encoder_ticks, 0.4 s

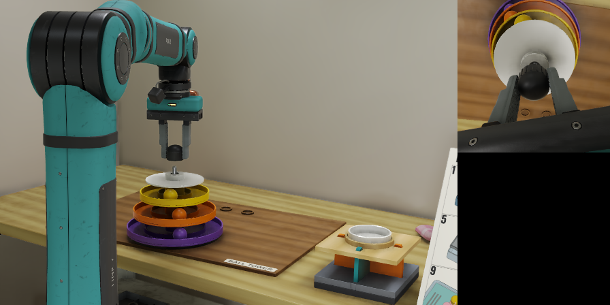R joints -44 -2 99 0 83 0, 473 397 192, 0 0 -100, -69 72 0, 34. Camera -343 -861 507, 59 78 -21, 80 -61 1
1549,2020,3175,2049,2996,2050,34

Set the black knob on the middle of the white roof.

1547,2022,3189,2049,2981,2052,31
